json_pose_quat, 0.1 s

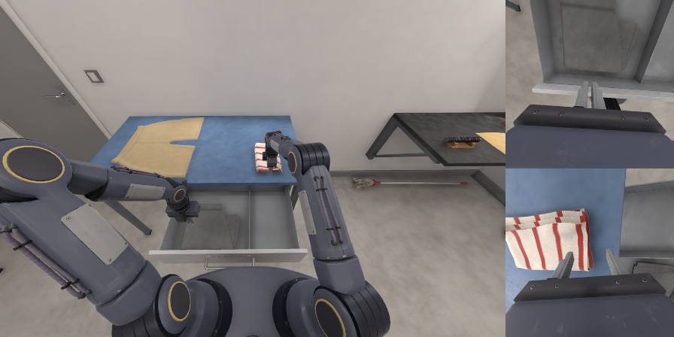R 683 -100 267, 18 0 -98, -98 0 -18, 62. L 363 260 282, 0 0 -100, 0 -100 0, 6. Base. Camera 52 0 960, 66 -1 -75, -1 -100 0
{"right": {"position": [0.683, -0.100, 0.267], "rotation": [0.064, -0.706, 0.703, -0.064], "gripper": 0.062}, "left": {"position": [0.363, 0.260, 0.282], "rotation": [0.001, 1.000, -0.001, 0.000], "gripper": 0.006}, "base": [0.000, 0.000, 0.000]}

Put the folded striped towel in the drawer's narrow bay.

{"right": {"position": [0.698, -0.101, 0.257], "rotation": [0.065, -0.706, 0.703, -0.066]}, "left": {"position": [0.380, 0.273, 0.303], "rotation": [0.002, 1.000, -0.001, -0.001], "gripper": 0.008}}
